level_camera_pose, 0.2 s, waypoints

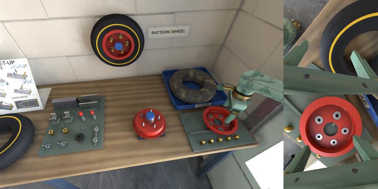R 422 559 400, 0 100 0, 34 0 94, 95. L -627 556 181, 0 100 -1, -63 0 77, 96. Base. Head -9 47. Camera 676, 0 73 68, 100 0 0
R605640350500600500534500594095 L343639295500600499437500577096 B500500500 E500500

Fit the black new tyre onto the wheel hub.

R607640350500600500535500594095 L343639295500600499437500578096 B499500500 E499500
